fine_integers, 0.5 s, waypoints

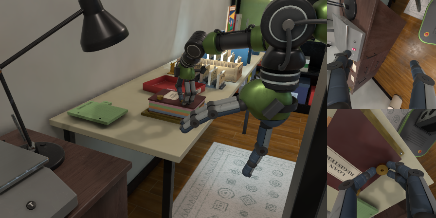R 294 -368 891, 0 1 -100, -50 87 1, 22, tips 0 -20 145, 12 20 147, -12 19 146. L 232 220 1027, 59 -1 -81, -81 0 -59, 126, tips 0 75 145, 12 -74 147, -12 -74 147. Base. Camera 306 674 1286, 6 -92 -39, -100 -8 3
29388,-36790,89134,8143,-30308,-108,2228,0,-2010,14488,1151,1978,14669,-1151,1878,14641,23170,21954,102653,-18622,18648,-6197,12610,0,7516,14544,1151,-7409,14653,-1152,-7409,14653,0,0,0

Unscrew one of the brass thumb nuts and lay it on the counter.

29121,-36893,89164,-8541,-30232,-55,3171,0,-2294,14590,1152,2145,14671,-1151,2153,14646,23187,21926,102658,-18620,18655,-6180,12610,0,7520,14542,1152,-7410,14652,-1151,-7410,14652,-12,14,1
